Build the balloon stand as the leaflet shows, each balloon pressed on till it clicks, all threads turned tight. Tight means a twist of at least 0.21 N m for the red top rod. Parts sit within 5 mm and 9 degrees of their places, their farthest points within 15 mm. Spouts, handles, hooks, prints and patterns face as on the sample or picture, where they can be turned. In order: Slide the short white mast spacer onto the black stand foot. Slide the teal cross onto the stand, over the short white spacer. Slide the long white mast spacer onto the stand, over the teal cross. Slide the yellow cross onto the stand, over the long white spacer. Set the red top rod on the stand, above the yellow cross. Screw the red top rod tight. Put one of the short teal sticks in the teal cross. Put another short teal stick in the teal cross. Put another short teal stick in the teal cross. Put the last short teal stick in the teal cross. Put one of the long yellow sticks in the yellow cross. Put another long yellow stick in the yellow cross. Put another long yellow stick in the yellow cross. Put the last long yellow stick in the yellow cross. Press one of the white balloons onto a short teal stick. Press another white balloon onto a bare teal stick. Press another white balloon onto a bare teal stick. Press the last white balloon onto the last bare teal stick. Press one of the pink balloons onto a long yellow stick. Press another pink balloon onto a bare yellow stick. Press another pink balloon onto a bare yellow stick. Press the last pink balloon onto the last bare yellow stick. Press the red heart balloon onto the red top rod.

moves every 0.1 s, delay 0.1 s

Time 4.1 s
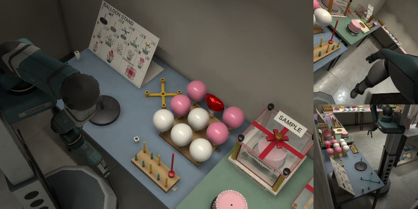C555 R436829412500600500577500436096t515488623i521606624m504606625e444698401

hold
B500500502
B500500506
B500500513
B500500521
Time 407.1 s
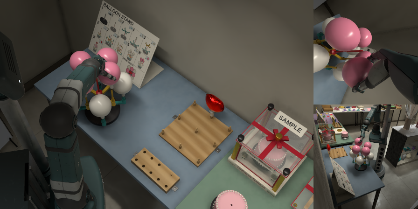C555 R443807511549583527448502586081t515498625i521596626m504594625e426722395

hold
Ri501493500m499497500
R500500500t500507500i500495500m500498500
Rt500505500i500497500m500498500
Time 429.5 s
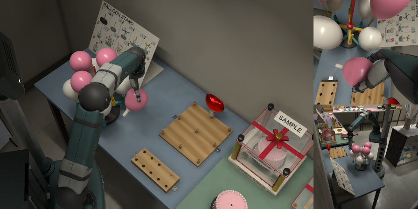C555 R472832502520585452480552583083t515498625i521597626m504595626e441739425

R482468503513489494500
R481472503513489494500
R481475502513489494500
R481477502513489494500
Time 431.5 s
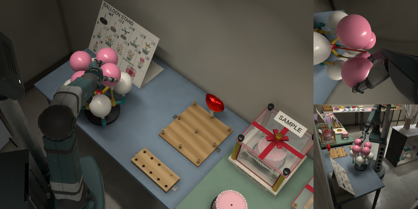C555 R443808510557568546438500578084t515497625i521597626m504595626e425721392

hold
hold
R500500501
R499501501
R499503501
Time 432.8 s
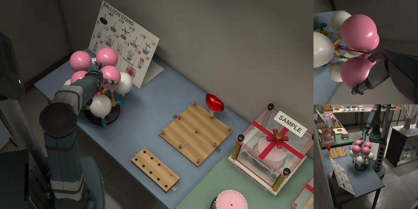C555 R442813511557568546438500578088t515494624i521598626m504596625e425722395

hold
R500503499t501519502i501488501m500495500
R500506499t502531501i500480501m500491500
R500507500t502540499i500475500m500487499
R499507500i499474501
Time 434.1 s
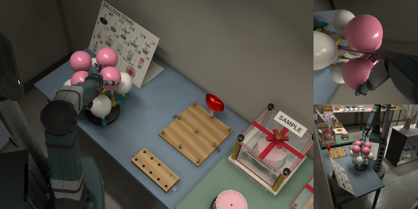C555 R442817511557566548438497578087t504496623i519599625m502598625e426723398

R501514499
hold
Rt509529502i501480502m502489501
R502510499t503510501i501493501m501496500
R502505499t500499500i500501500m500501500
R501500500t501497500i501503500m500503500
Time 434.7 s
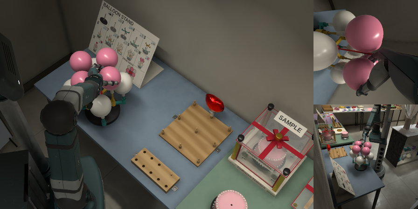C555 R442817510557567547438498578089t502495622i518600624m502599625e426723398

R500492501t502496500i500504500m500504500
R500489500t508494500i501506499m501507500
R500488499t509495500i502503499m502505500
R500483500t509497500i502500500
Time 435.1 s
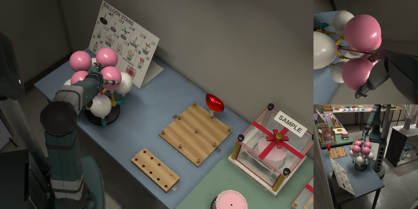C555 R442814511557568546438499578096t507489622i519607624m502606625e425722395

R500478500t505499501
R500481499t503500501
R500487500
R500494500i501500500
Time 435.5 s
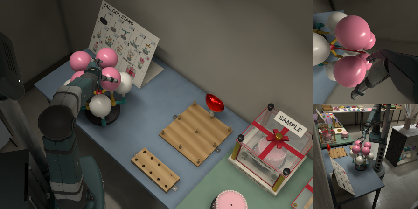C555 R442806510557568546438499578096t514487623i521606624m504607625e425721391

Rt501500500
R501500500
hold
hold
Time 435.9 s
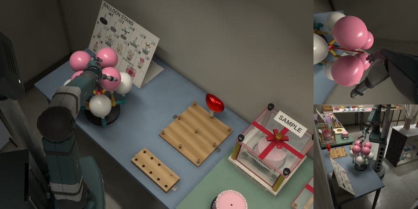C555 R442805511557568546438499578096t515488623i521606624m504607625e425721391

hold
hold
hold
hold
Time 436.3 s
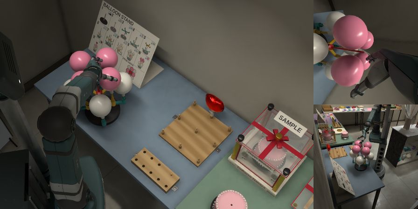C555 R442805511557568546438499578096t515488623i521606624m504607625e425721391

hold
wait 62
R500493500t500504501i500497501m500496500
R501487500t500516502i500484502m500487501
R506482500500502501500t500515501m500487500
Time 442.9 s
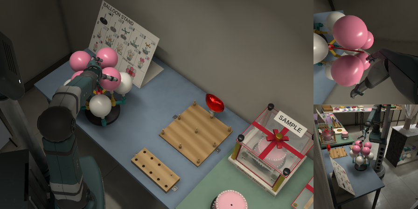C555 R442804511557568546438499578096t515491624i521604625m504604625e425721389

R514482500499505503500t500508500i500492500m500493500
R524487501498508505500t500507500i500497500m500497500
R533494501498511507500t500501500m500496501
R540502501499514508500t500511500i500494500m500495500
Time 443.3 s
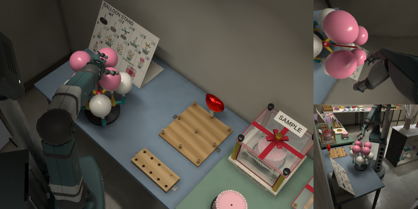C555 R449798511557572540445498583072t515505625i521591626m504593625e426721389

R545509501499515509500t500499500i500499500m500497500
R547514502498516509500
R547516502498516509500
R547517501499516509500
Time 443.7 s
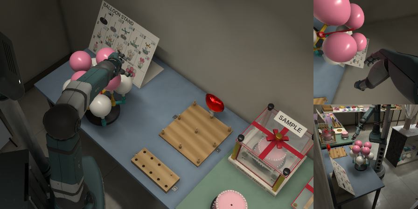C555 R470803511553581523469494595069t515505625i521589626m504590625e430723396

R548517500500516509500
R548517500500516509500
R548517501500515509500
R549517501500515508500
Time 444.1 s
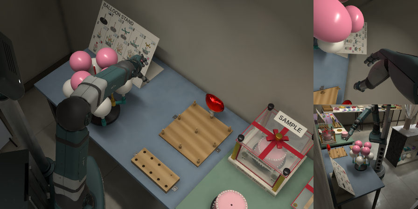C555 R487810511546588512490491599070t515505625i521589626m504590625e438727405

R549518500500515509500
R550518500501516509500
R550518500501516509500
R550518500501516508500
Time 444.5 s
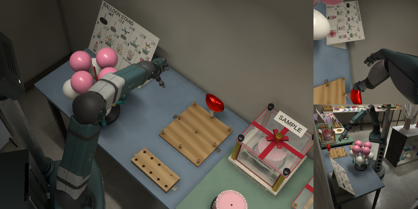C555 R508818511536593503514491599070t515505625i521589626m504590625e448734413

R551518500502516508500
R551518500502516508500
R552519499502515508500
R552520499502516508500
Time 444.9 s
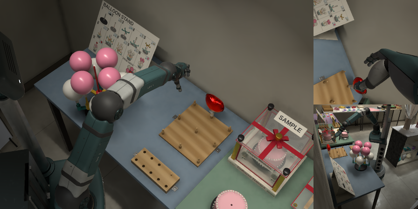C555 R529826512523597498538493592070t515505625i521589626m504590625e461744421

R552520499502516508500
R551523499502515508500
R549526499502514507500
R543531500502512506500
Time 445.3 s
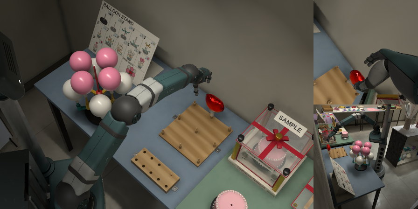C555 R550836512509600496559498581070t515505625i521589626m504590625e475762427

R535534500502510505500
R523535499502507503500
R513533499501504501500
R505529499
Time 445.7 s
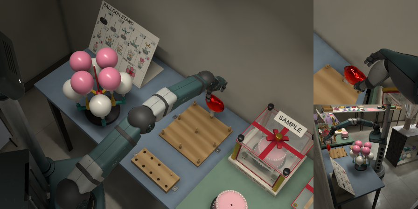C555 R563850512502600498569501572070t515505625i521589626m504590625e482780430

R501527500
R500522500
R500515500
R500508500
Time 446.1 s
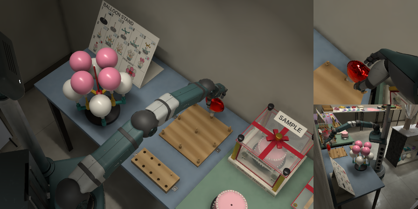C555 R563861511502600498570500572070t515505625i521589626m504590625e483785431

hold
hold
hold
Rt500503500i500497500m500495500
hold
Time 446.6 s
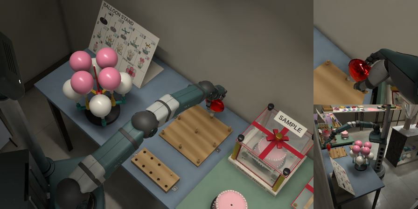C555 R563862512502600498570500572068t515505625i521588626m504589625e483785431

Rt500503500i500497500m500495500
Rt500503500i500497500m500495500
Rt500503500i500496500m500495500
Rt500503500m500495500
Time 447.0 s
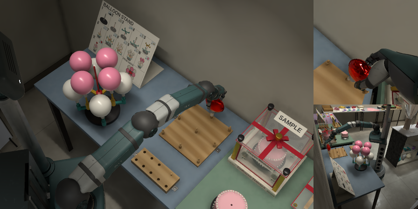C555 R563862512502600498570500572059t515509625i521584626m504582625e483785431

Rt500503500i500496500m500495500
Rt500504500i500496500m500495500
Ri500496500m500495500
Rt500499500i500495500m500498500
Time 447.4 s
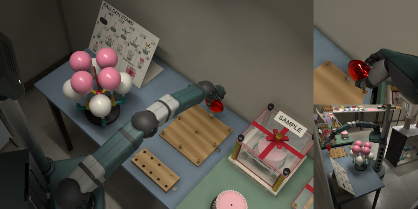C555 R563862512502600498570500572051t515512625i521579626m504577626e483785431

Ri500495500m501500500
Ri500494500m500501500
Ri500497500
Rt500505499i500498499m500498499
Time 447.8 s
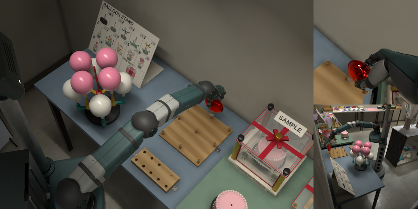C555 R563862512502600498570500572051t515509625i521574626m504577626e483785431

R500500499t500510499i500496499m500496499
Rt501513499i500494499m500495499
Rt501510500i499493499
Rt501511499i499491498m500495499
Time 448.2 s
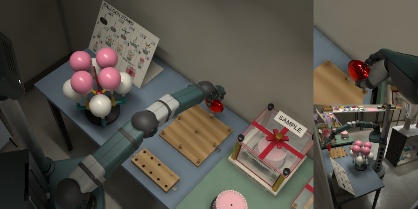C555 R563862511502600498570500572046t515513624i521574625m504575625e483785431

hold
Ri500492499
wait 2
R501500500503506503500
R501500499506512505500
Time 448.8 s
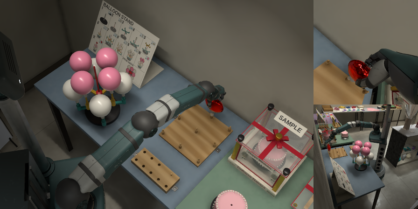C555 R563862511501600498570500571043t515515624i521573625m504573625e484785430

R501500498508514506500
R501499498508514506500
R501500498508514506500
R501500498509514505500
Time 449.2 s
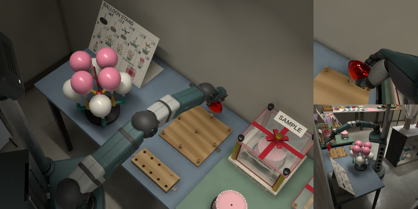C555 R564862511493599510583500555044t515514624i521573626m504573625e484783429

R500500498510513505500
R500500499510513505500
R500500499510513505500
R500500498511512504500
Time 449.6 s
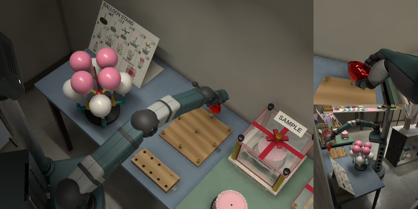C555 R564862511490596526593500537047t515512624i521573626m504574625e483779428

R499500498511512503500
R499501498511511503500
R499500499507507502500
hold
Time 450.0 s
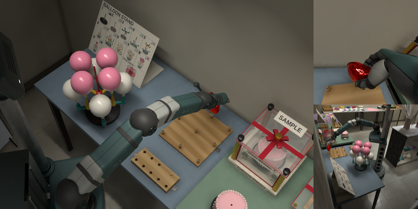C555 R564862511491590543598500521047t515511624i521573626m504574625e483775427

hold
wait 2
R500501501
hold
hold
